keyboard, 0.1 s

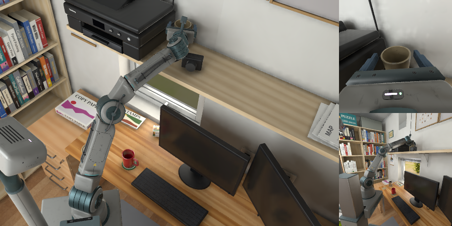R 97 759 1236, 12 16 98, 99 1 -12, 101. Camera 2346, 4 73 68, 100 -5 0

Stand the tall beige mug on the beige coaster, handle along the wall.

-
